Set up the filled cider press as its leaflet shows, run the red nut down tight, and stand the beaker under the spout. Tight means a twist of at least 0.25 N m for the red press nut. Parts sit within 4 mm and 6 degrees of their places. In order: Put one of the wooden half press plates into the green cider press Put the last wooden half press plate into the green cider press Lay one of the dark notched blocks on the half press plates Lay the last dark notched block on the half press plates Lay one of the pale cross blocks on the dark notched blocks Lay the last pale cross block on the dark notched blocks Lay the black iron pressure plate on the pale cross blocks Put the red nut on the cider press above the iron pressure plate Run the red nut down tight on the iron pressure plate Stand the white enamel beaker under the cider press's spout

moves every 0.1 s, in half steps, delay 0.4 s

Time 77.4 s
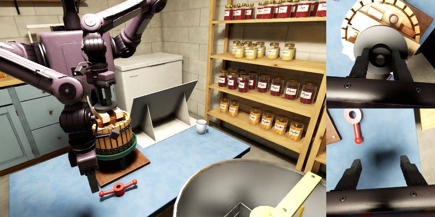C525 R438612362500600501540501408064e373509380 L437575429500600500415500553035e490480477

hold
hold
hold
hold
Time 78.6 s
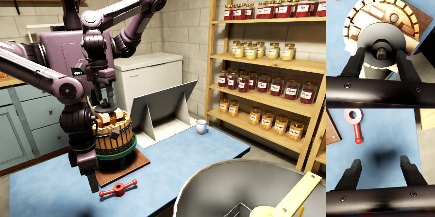C525 R439613363500600501540500408064e373509380 L438570429500600500415500553052e490478479

R538558564 L605522544508502494500e520500553
R529544548 L601534546508502494500e509494549
R519528533 L597540546508502494529e516506537
R509514518 L593548547508502494500e523518524
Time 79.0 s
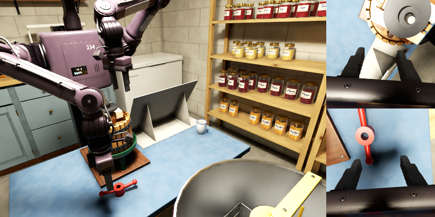C525 R448627376500600501540501408064e384518381 L460563436503600505416500554052e497476495

L592554546510502493500e527524518
L590556547510502493500e524526513
L588560546507500492500e523526511
L586562547507500492500
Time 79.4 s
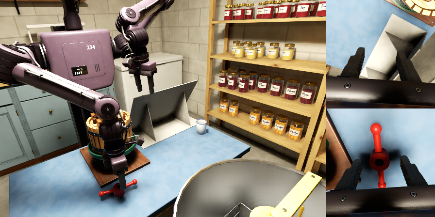C525 R453634384500600500540501408064e390523384 L480571445506599510417499556052e500476504

L581564547507502492500
L581566547507502492500e536554509
L581568547508502494500e543572514
L581570547508502494500e539574516
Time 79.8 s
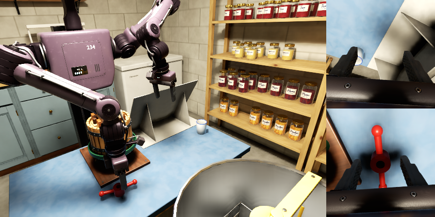C525 R453634384500600500540500408064e390523384 L500584455511598517417499556081e505482509

L579570546507502492500e532570515
L576570545e526566521
L574570546e520560526
L569568544e515560526
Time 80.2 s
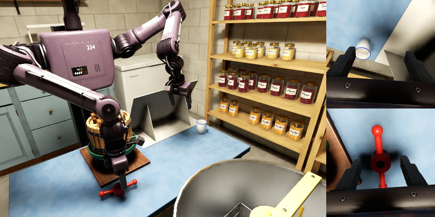C525 R453634384500600500540500408064e390523384 L519600466514596523418499557081e513493513

L563560540e512560523
L547544532e508552521
L531528522e504536513
L514512511e502516504
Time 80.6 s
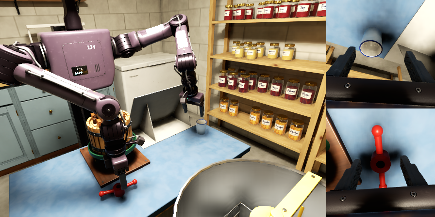C525 R453634384500600500540500408064e390523384 L536616476517595525418499558081e519508519

L502502504
hold
hold
hold
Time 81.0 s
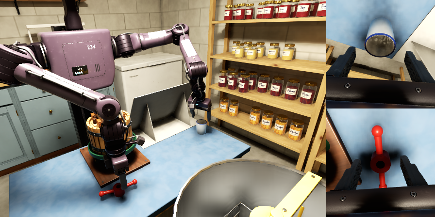C525 R453634384500600500540500408064e390523384 L545625482517595525419499558081e521519525

hold
R496498500 L497496499
R495500498 L496496497
R495500498
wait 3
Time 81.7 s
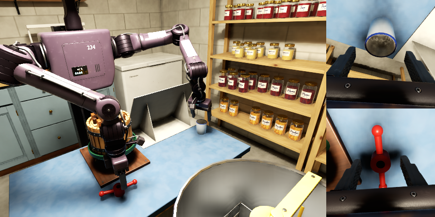C525 R453634384500600500540501408064e390523384 L546625482517595525419500558081e521519525

R488510499
R479524497
R480534496
R488538499
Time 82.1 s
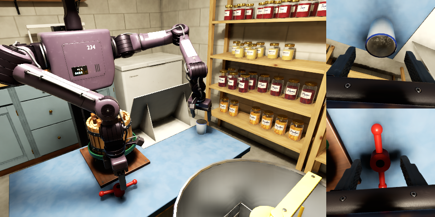C525 R452634384500600501540501408064e389523383 L545625482517595525419500558081e521519525

R496534500497500499500
R498526501
R498512501
hold
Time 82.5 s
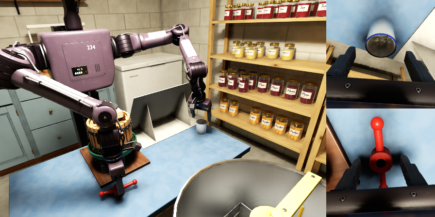C525 R449640383500600501540501408064e388526383 L545625482517595525419500558081e521519525

hold
R496500500500500500460
R497500499500500500460
R498498501500500500460
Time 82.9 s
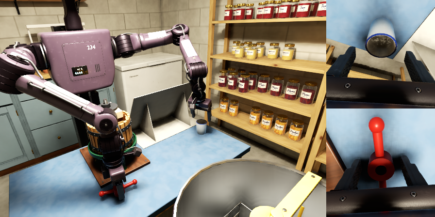C525 R449645383500600499540499408064e389530383 L545625482517595525419500558081e521519525

hold
R496498502500500500460
R496500502500500500460
R498500501502500499490
R498500501500500500490
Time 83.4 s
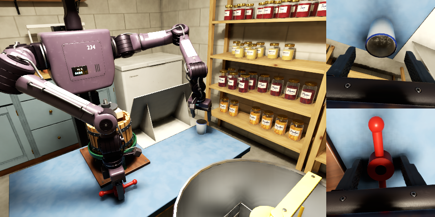C525 R449645383500600499540500408055e389530383 L545625482517595525419500558081e521519525

R498496501500500500490
R498476501
R498448501500498500500
R502418504499494498500
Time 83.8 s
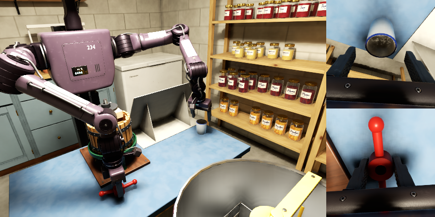C525 R449645383500600500540500408040e390530383 L545625482517595525419500558081e521519525

R505396506499490498500
R504386509500486500500
R504386513501482502500
R502388517501480502500e489430514
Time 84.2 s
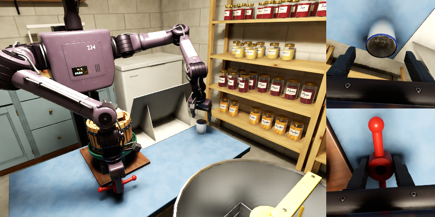C525 R449638383500600500541500409040e388526383 L546625482517595525419500558081e521519525

R497386521500480500500e486430516
R494386528500482500500e481436516
R489388532502482499500e480440519
R484392539502480499500
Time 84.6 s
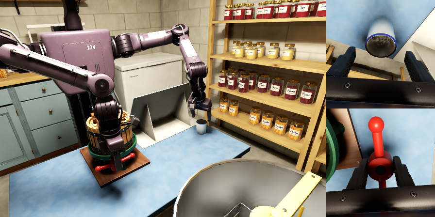C525 R451611386500600500554500416040e383508384 L545625482517595525419500558081e521519525

R479396546500480500500
R472404556500480500500e474436533
R469412567501480502500e472436538
R463424579501482502500e473452531
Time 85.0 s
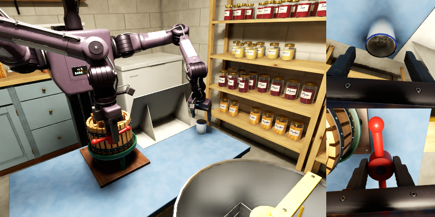C525 R450589392501600500564500423040e379497386 L545625482517595525419500558081e521519525

R462438586500482500500e473456531
R467462590502482499500e482460531
R473482589503484501500e497476521
R484496571501488502500
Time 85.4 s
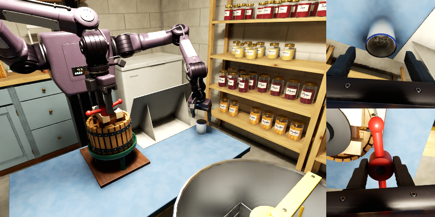C525 R442567408500600500576500435040e369481394 L545625482517595525419500558081e521519525

R493502548500492500500
R497502526502496499500
R497498508502498499500
hold
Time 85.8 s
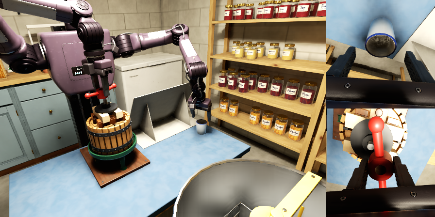C525 R437563424500600500583500444040e367475399 L545625482517595525419500558081e521519525

hold
R496506502 L504518512e502516499
R497516504 L509540518e503530505
R499516503498500501500 L507550514e504536498
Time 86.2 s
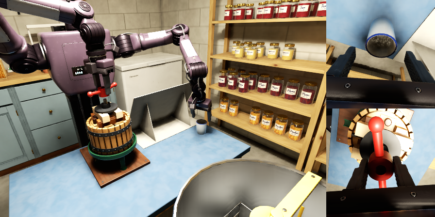C525 R437563429500600500584500446040e368475399 L545625482517595525419500558081e521519525

R498510501 L503550505e504532489
R496508500 L498548501e504534487
R496506500500504500500 L496538500e502528490
R497502499501522497500 L496522502e501516493
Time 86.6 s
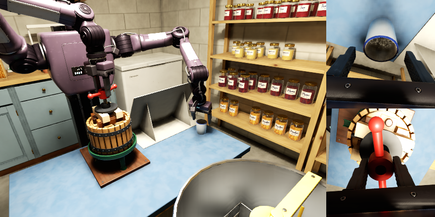C525 R437566429500600500584500446040e370476399 L547633484517595525418499558081e521524526

R496502500500544500500
R496502500500568500500 L497498499
R496502500500586500500
R496502500500596500500e510516488
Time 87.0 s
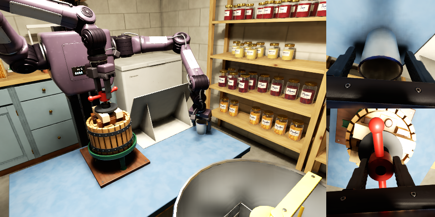C525 R437568429500600500582500443040e371477398 L547641484517595525419499558081e521529524

R496502502500600500500e508510494
R496502502500600500500e504498503
R496502502500602500500
R496502502500602500500e504508496
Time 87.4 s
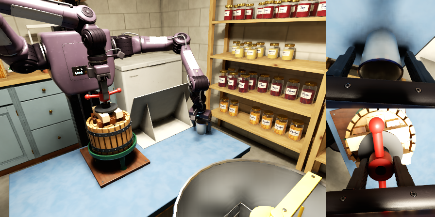C525 R437568429500600500539500408040e371479396 L547641484517595525419500558081e521530524

R496502502500600500500e500496504
R496502502500600500500
R496502502500600500500e504506496
R496502502500594500500e500494504
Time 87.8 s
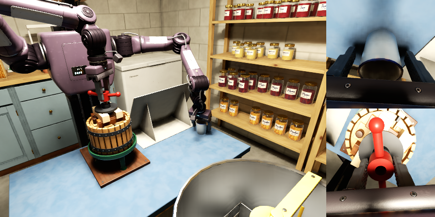C525 R437568429500600500454500411040e372481395 L547641484517595525419500558081e521530524

R497502504500586500500
R497500504500566500500e505506497
R497500504500544500500
R497500504500522500500
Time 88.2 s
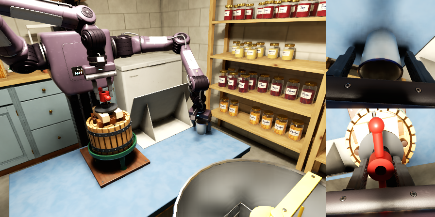C525 R437568428500600500405500468040e371480395 L547641484517595525419500558081e521530524

hold
hold
R497502504500500500514
R497502504500500500512
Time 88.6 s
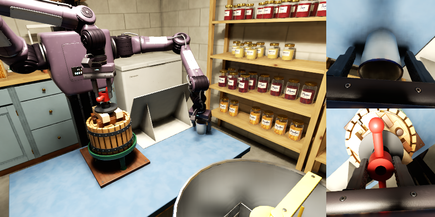C525 R437568428500600500400500504040e372481394 L547641484517595525419500558081e521530524

hold
R497502504500498500500
R498496501
R497476499e489480514
R499456498e483462529
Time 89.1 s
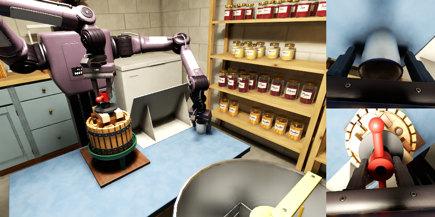C525 R437568429500600500400500505045e372481394 L547641484517595525419500558081e521530524

R521456496e502468530
R543468492500500500460
R548484489500500500460
R539494489499500498472
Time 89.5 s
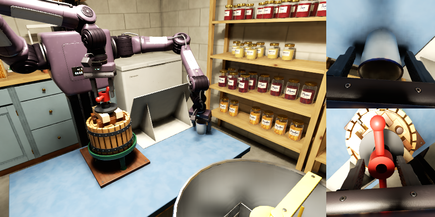C525 R437565429500600500400500504052e370477398 L547641484517595525419500558081e521530524

R519500493
hold
hold
R496498502500500500491
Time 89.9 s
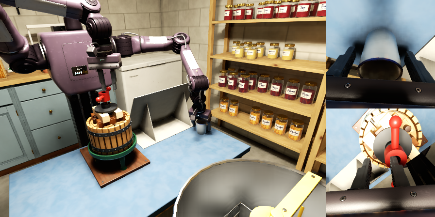C525 R446559427500600500400500504016e376475402 L547642484517595525419500558081e521530524

hold
hold
hold
hold
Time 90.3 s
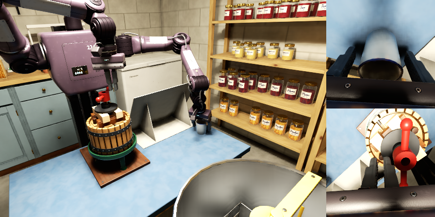C525 R448559426500600500400500504010e376475402 L547641484517595525419500558081e521530524

hold
hold
R497522499
R495542494
R487540479
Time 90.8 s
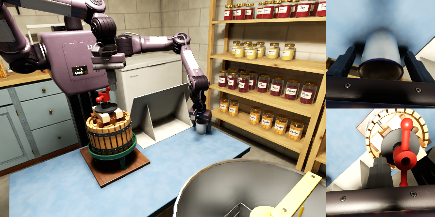C525 R448559426500600500400500504000e376475402 L547641484517595525419500558081e521530524

R479524463
R454510458
R429502466e437500480
R413498496e428498487
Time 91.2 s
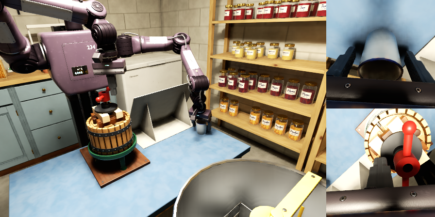C525 R447565425500600500400500504000e377477401 L547641484517595525419500558081e521530524

R409498532e437500489
R436500570e477498498
R474502591e523492511
R521502590
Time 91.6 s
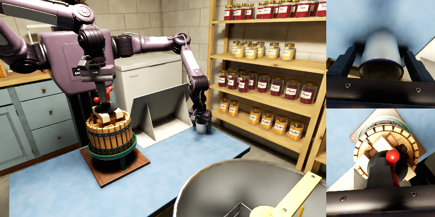C525 R434568418500600500400500504000e363479395 L547641484517595525419500558081e521530524

R559500573
R583500537
R590500493
R572500448e538502517
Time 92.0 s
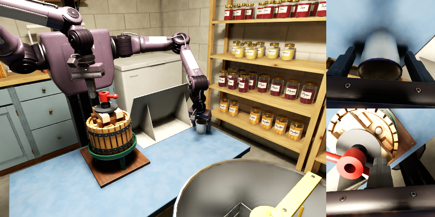C525 R426568433501600499400501504000e361478395 L547641484517595525419500558081e521530524

R541500417e505500502
R496500408
R457500414
R421500445
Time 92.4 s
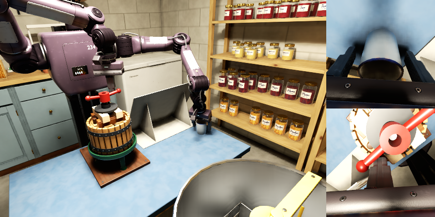C525 R446568435499600500400499504000e381477402 L547642485517595525419500558081e521530524

R403500486
R411500533e437498491
R432500570e470492504
R473500589e519490511
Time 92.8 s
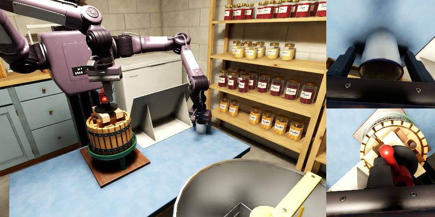C525 R442569418500600500400500504000e373477398 L547641484517595525419500558081e521530524

R516500595e563490520
R556500572e588492532
R585500540
R589500494
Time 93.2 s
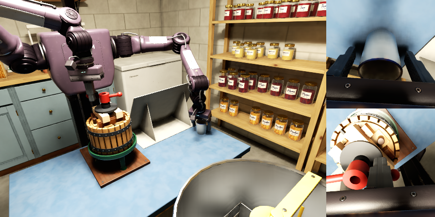C525 R425569427501600500400501504000e359477395 L547641484517595525418500558081e521530524

R576502451
R541500417
R501500403e475500486
R455500415e444498477
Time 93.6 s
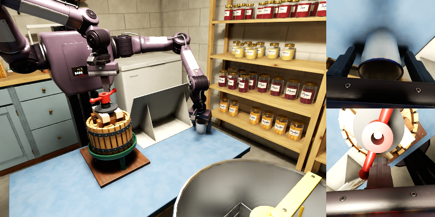C525 R442569439499600500400499504000e379475403 L547642485517595525419500558081e521530524

R422498443e424500473
R406498487e420502479
R407500529e433500487
R433500567e472498498
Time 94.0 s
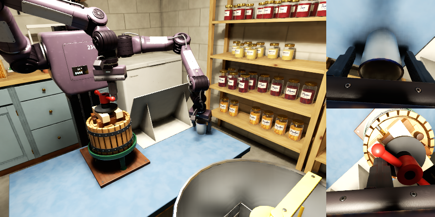C525 R444570420500600500400500504000e374476400 L547641484517595525419500558081e521530524

R471500590e516494510
R516502590e562490521
R554502576e589492530
R582500539e589498531
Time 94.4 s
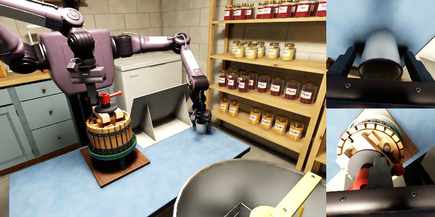C525 R427570422501600500400501504000e360476397 L547641484517595525419500558081e521530524

R590500497e574504528
R575500454e543506514
R545500420e511506499
R503500407
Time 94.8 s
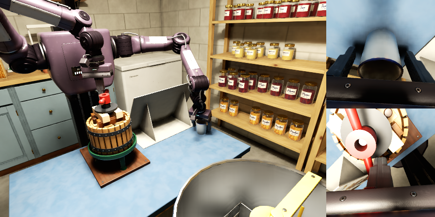C525 R434570440500600499400500504000e370474401 L547641484517595525419500558081e521530524

R461500412
R424500442
R403500481e419498480
R409500528e434496493
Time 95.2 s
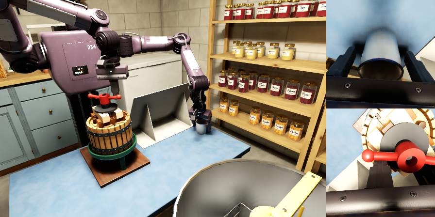C525 R448570428499600500400499504000e380475404 L547641484517595525419500558081e521530524

R430500566e464496500
R470500589
R511500593
R544500574
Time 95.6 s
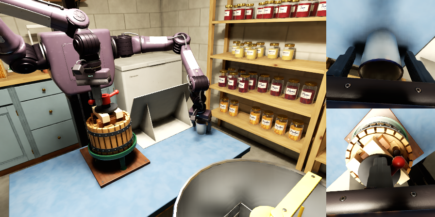C525 R432571418501600500400501504000e364475398 L547641484517595525419500558081e521530524

R563500542
R560500513
R548500494e538498519
R531500487e522498513
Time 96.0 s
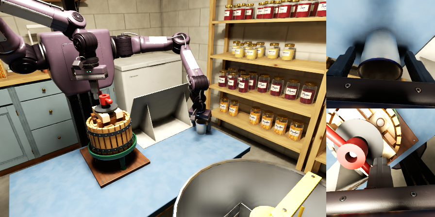C525 R429571437500600499400500504000e365474400 L547641484517595525419500558081e521530524

R522500487
R518498487
R519500488
hold
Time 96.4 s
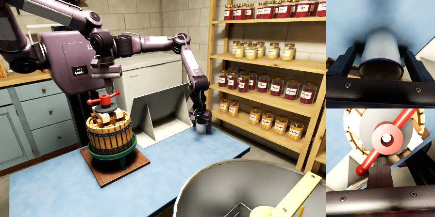C525 R441571439499600500400499504000e377473405 L547641484517595525419500558081e521530524

hold
hold
L500500500500500500460
L500500500500500500460
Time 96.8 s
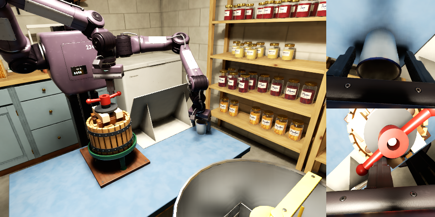C525 R442571438498600500400498504000e379474405 L547641485518595525419500558081e521530523

R514500493 L502500499500500500460
L502500499500500500460
L500500500500500500460
L500500500500500500490
R507496496 L500486500500500500490
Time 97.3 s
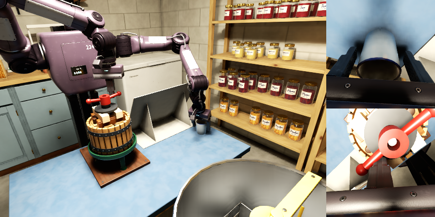C525 R442571438498600500400498504000e380474405 L547641485518595525419500558070e521530523

R496490504 L500460500500502500490
R489468510 L482434491500504500500
R490436507 L451416478502510499500
R488426481 L430410468502516499500
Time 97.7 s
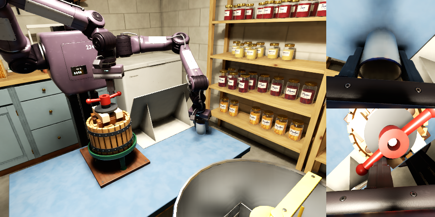C525 R442571438498600501400498504000e380474405 L547641485518595525419500558056e521530523

R488438445 L424414464500518500500e499462489
R488450419500500500540 L423418462500516500500e498436474
R490452400500500500540 L423414462502518499500e493416459
R491452393500500500540 L422410465503518501500e486406458
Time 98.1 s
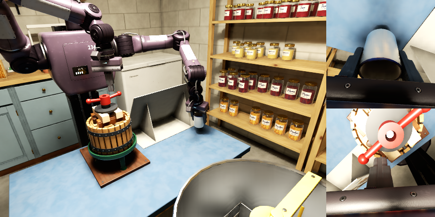C525 R442562438500600500400500504000e375471406 L541626481519595524422500563056e521526528

R489454398498500501540 L420410469501518502500e478410460
R490458413497500499540 L419410471501518502500e471414461
R491470437497500499540 L419410471503518501500e464414460
R493482459498500501540 L419410467501518502500e445400461
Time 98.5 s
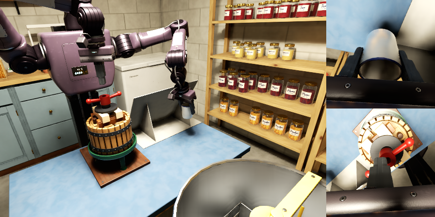C525 R440551419500600501400500504000e364468407 L524607472523595520432501573056e520514524

R496492482498500501540 L418410465500518500500e434400466
R498498496499500498540 L420410464500518500500e433416473
R496500502500500500530 L422416465501518502500e433428478
L432428467501516502500e444446481
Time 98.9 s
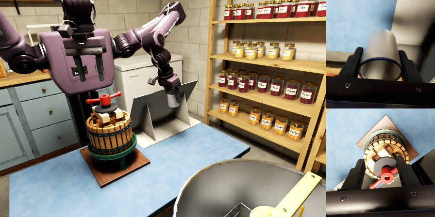C525 R438542401500600500400500504065e360465410 L504585464526595517445500583056e510488515

L449446474501512502500e461468484
L468466485501506502500
R501498502 L485484492501502502500
hold
